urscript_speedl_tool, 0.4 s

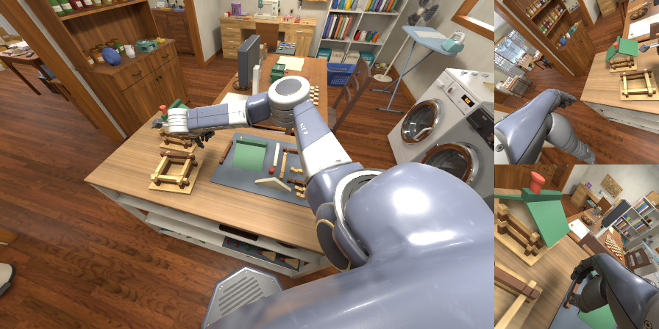R -186 492 514, 1 100 7, 13 -7 99, 23, tips 14 28 124, 24 66 125, 6 66 125, -10 40 65, -22 39 59. L -472 217 159, 0 100 0, 47 0 -88, 96, tips 15 12 123, 21 -106 124, 4 -106 125, -13 -107 122, -28 -104 102. Base. Head -28 51. Camera 645, 0 78 62, 100 0 0

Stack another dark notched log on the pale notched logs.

speedl(in_tool([-0.226, 0.061, 0.004, 0.01, 0.00, 0.08]), a=5) # right
rq_move(194) # right
set_thumb([0.000, 0.000, 0.000]) # right
set_index([0.000, 0.000, 0.000]) # right
set_middle([0.000, 0.000, 0.000]) # right
set_ring([0.000, 0.000, 0.000]) # right
set_little([0.000, 0.000, 0.000]) # right
speedl(in_tool([0.000, 0.000, 0.000, 0.00, 0.00, 0.00]), a=5) # left
rq_move(0) # left
set_thumb([0.000, 0.000, 0.000]) # left
set_index([0.000, 0.000, 0.000]) # left
set_middle([0.000, 0.000, 0.000]) # left
set_ring([0.000, 0.000, 0.000]) # left
set_little([0.000, 0.000, 0.000]) # left
set_base([0.000, 0.000, 0.000])
set_head([0.00, 0.00])
